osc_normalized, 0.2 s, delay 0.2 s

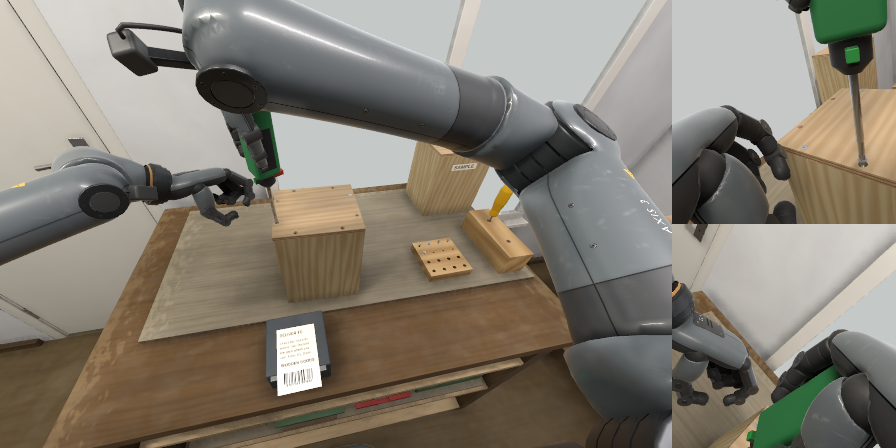R 492 69 398, 5 -1 -100, 95 30 4, 35, tips 9 20 122, 26 69 124, 6 74 124, -15 76 121. L 536 125 254, -2 -46 -89, -81 52 -25, 8, tips 17 -30 107, 25 -64 109, 6 -44 75, -13 -40 66. Base. Head -8 43. Camera 129 -11 575, 73 -10 -68, -14 -99 0

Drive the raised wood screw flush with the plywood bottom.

[0.000, 0.000, 0.000, 0.000, 0.000, 0.000, 0.58, 0.000, 0.000, 0.000, 0.000, 0.000, 0.000, 0.000, 0.000, 0.000, 0.000, 0.000, 0.000, 0.000, 0.000, 0.000, 0.000, 0.000, 0.000, 0.84, 0.000, 0.000, 0.000, 0.000, 0.000, 0.000, 0.000, 0.000, 0.000, 0.000, 0.000, 0.000, 0.000, 0.000, 0.000, 0.000, 0.000]
